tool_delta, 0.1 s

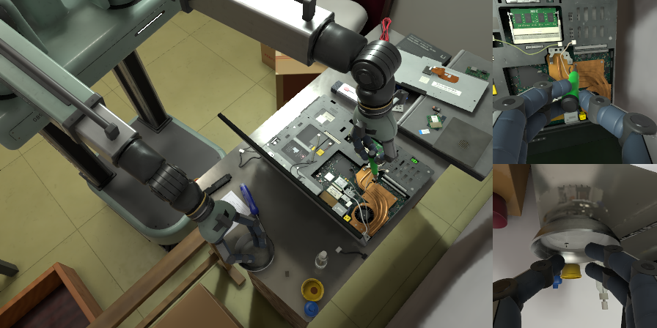R -60 792 220, 61 71 -36, 50 1 87, 20, tips 0 -19 146, 12 18 147, -12 18 147. L 206 691 386, 17 98 -13, 57 -20 -79, 6, tips 0 11 145, 12 -11 146, -12 -14 146. Camera 828, -8 87 48, 100 10 0

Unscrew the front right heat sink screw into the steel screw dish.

R500500501500500500501t500500500i500500500m500500500 L500500503500500500494t500484493i500511496m500514495
